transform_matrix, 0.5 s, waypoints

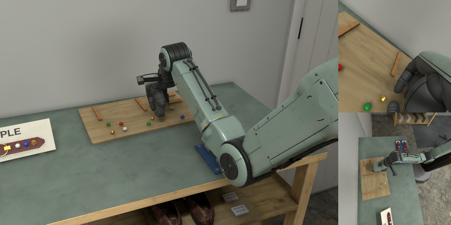R 741 -133 882, 0 0 -100, 94 -33 0, 7, tips 22 37 129, 24 75 131, 8 52 89, -13 49 80. Base. Camera -10 431 1393, 68 -56 -48, -64 -77 -1
matrix: 0.333 0.943 -0.005 0.741 0.943 -0.333 -0.001 -0.133 -0.002 -0.004 -1.000 0.882; gripper: 0.007; thumb: 0.022 0.037 0.129; index: 0.024 0.075 0.131; middle: 0.008 0.052 0.089; ring: -0.013 0.049 0.080
base: 0.000 0.000 0.000

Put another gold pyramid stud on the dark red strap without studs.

matrix: 0.334 0.943 0.002 0.747 0.943 -0.334 -0.002 -0.124 -0.001 0.002 -1.000 0.870; thumb: 0.023 0.037 0.129; index: 0.023 0.075 0.130; middle: 0.007 0.052 0.089
